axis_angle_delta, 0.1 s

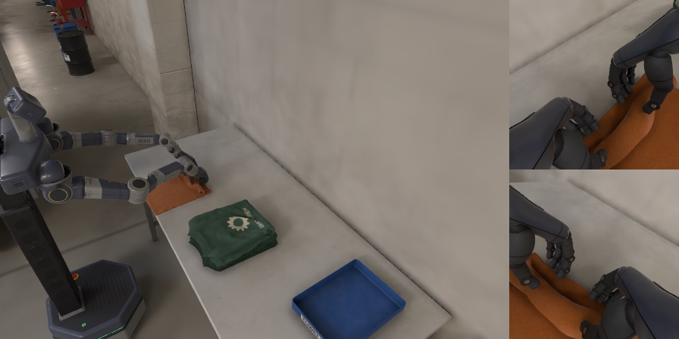R 708 -47 41, -14 26 -96, 96 26 -7, 34, tips 15 24 124, 21 72 125, 4 75 125, -13 73 122, -27 75 109. L 701 48 40, -15 -26 -96, -96 26 8, 29, tips 15 -27 124, 21 -70 125, 4 -72 125, -12 -70 122, -28 -72 109. Base. Camera 215 -1534 1231, 41 70 -59, 86 -51 -1

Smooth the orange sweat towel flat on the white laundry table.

right position: 0.0 0.1 -1.1; rotation: 0.78 -0.63 -0.01 0.7; gripper: 3.1; thumb: 0.0 0.3 0.0; index: 0.0 -0.2 0.0; middle: 0.0 -0.2 0.0; ring: 0.0 -0.3 0.0; little: 0.0 -0.3 0.0
left position: 0.0 0.0 -0.9; rotation: -0.09 0.85 0.52 0.9; gripper: 2.8; thumb: 0.0 0.0 0.0; index: 0.0 0.2 0.0; middle: 0.0 0.1 0.0; ring: 0.0 0.3 0.0; little: 0.0 0.3 0.0
base: 0.0 0.0 0.0
